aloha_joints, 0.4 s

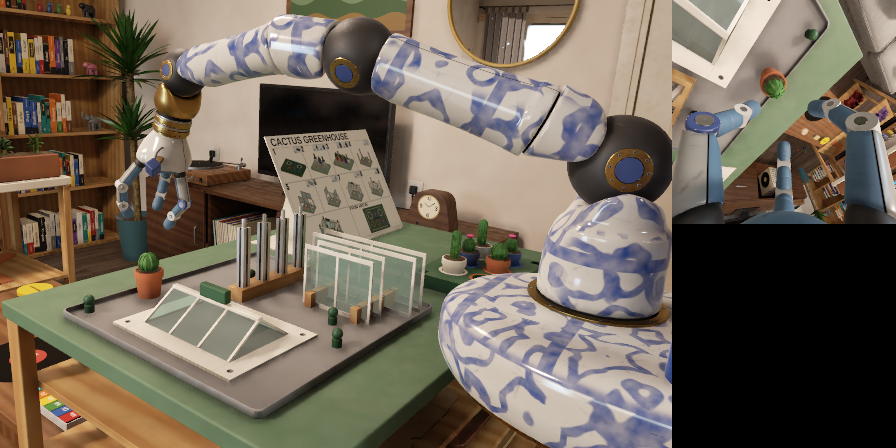R joints -21 66 -33 41 34 61 -12, 765 125 162, 30 5 -95, 94 18 30, 62, tips 0 -39 147, 34 19 146, -34 19 146. Torso joints 590. Base. Camera -59 727 410, 56 -79 -25, -80 -59 6
[-0.361, 1.160, -0.569, 0.708, 0.588, 1.071, -0.212, 0.43, 0.000, -0.039, 0.147, 0.034, 0.019, 0.146, -0.034, 0.019, 0.146, 0.590, 0.000, 0.000, 0.000]

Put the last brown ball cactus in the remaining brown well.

[-0.351, 1.236, -0.542, 0.692, 0.597, 0.993, -0.212, 0.43, 0.000, -0.039, 0.147, 0.034, 0.019, 0.147, -0.033, 0.019, 0.147, 0.590, 0.000, 0.000, 0.000]
